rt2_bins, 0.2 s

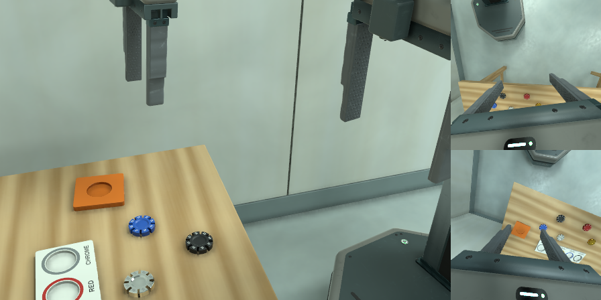R 709 -119 1008, 10 0 -100, 0 100 0, 81. L 544 221 1051, 0 0 -100, 0 100 0, 128. Camera 928 557 1347, -39 -74 -55, -88 47 -1

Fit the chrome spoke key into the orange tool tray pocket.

0 145 161 116 128 121 128 116 128 128 128 128 128 128 0
